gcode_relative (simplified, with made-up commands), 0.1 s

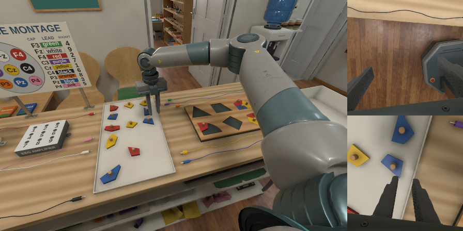R 677 -235 82, -1 0 -100, -14 -99 0, 28. L 391 411 228, 0 0 -100, 0 -100 0, 128. Base. Head -29 41. Camera 129 -40 557, 66 -37 -66, -48 -88 0

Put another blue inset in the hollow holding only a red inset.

T1 G91 G1 X3.7 Y5.3 Z-5.4
T2 G91 G1 X0.0 Y0.4 Z-0.2
